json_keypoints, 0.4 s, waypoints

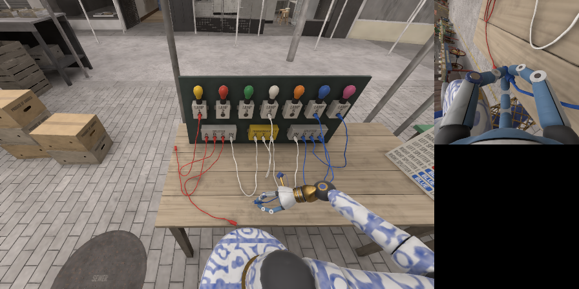R 349 -37 77, 10 82 -56, -7 -55 -83, 10, tips 0 -10 145, 13 5 147, -15 5 146. Base. Head 0 46. Camera 21 151 774, 70 0 -72, 0 -100 0
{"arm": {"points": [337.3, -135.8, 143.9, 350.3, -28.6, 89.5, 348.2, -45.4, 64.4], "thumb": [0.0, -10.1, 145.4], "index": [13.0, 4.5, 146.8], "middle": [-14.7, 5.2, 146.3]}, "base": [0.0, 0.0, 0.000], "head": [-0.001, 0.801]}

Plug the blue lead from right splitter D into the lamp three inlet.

{"arm": {"points": [337.2, -136.6, 193.3, 349.4, -31.7, 135.3, 348.1, -42.7, 118.7], "thumb": [0.0, -9.1, 145.4], "index": [6.2, 2.4, 143.6], "middle": [-7.7, 3.1, 143.3]}, "base": [-0.1, 0.3, 0.000], "head": [-0.003, 0.800]}
